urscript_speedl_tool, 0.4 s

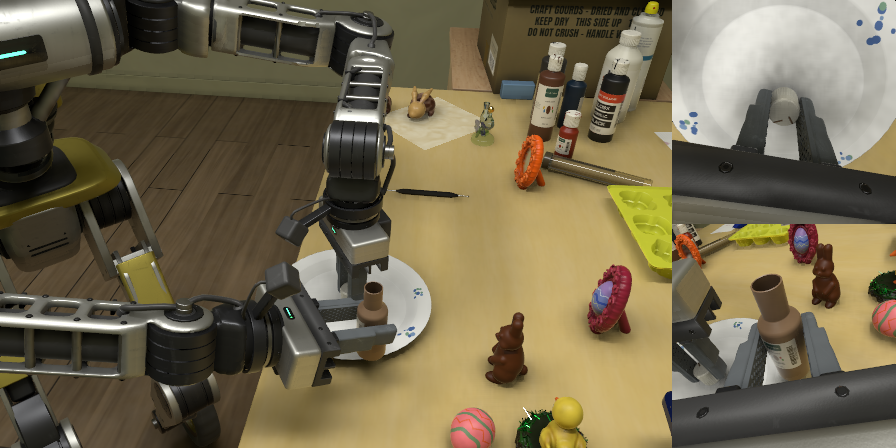R 42 458 453, 88 26 39, 41 0 -91, 32. L 19 517 566, -1 100 0, -36 0 93, 24. Camera 541, 0 59 81, 100 0 0

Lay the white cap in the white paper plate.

speedl(in_tool([0.000, 0.000, 0.000, 0.00, 0.00, 0.00]), a=5) # right
rq_move(204) # right
speedl(in_tool([0.000, 0.000, 0.010, 0.00, -0.02, 0.02]), a=5) # left
rq_move(222) # left
